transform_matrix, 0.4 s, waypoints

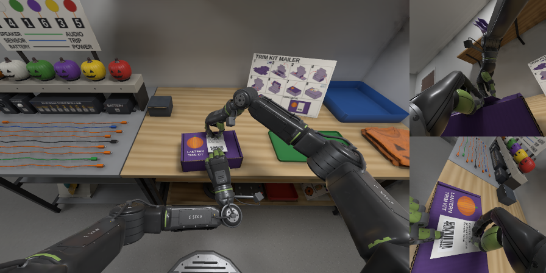R 573 -41 91, -1 -6 -100, 39 92 -6, 8, tips 15 34 125, 23 56 124, 6 58 125, -10 40 66, -22 39 59. L 477 -53 99, 96 7 -29, -26 -24 -93, 0, tips 15 -36 124, 17 -50 125, 6 -45 63, -11 -43 56, -22 -42 51. Base. Head 0 46. Camera 101 -1 574, 69 0 -72, 1 -100 0
right matrix: -0.921 0.389 -0.006 0.573 0.388 0.920 -0.059 -0.041 -0.017 -0.057 -0.998 0.091; gripper: 0.008; thumb: 0.015 0.034 0.125; index: 0.023 0.056 0.124; middle: 0.006 0.058 0.125; ring: -0.010 0.040 0.066; little: -0.022 0.039 0.059
left matrix: 0.130 -0.264 0.956 0.477 -0.968 -0.242 0.065 -0.053 0.214 -0.934 -0.287 0.099; gripper: 0.000; thumb: 0.015 -0.036 0.124; index: 0.017 -0.050 0.125; middle: 0.006 -0.045 0.063; ring: -0.011 -0.043 0.056; little: -0.022 -0.042 0.051
base: 0.000 0.000 0.000
head: 0.006 0.804

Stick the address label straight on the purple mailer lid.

right matrix: -0.921 0.388 -0.026 0.571 0.389 0.919 -0.073 -0.043 -0.004 -0.077 -0.997 0.079; gripper: 0.018; thumb: 0.015 0.035 0.125; index: 0.026 0.070 0.127; middle: 0.007 0.065 0.127; little: -0.022 0.039 0.058
left matrix: 0.130 -0.265 0.955 0.478 -0.968 -0.242 0.064 -0.052 0.214 -0.933 -0.289 0.099; gripper: 0.017; thumb: 0.016 -0.021 0.124; index: 0.015 -0.063 0.126; middle: 0.006 -0.043 0.069; ring: -0.010 -0.040 0.063; little: -0.021 -0.039 0.056
base: 0.000 -0.001 0.000
head: 0.005 0.804
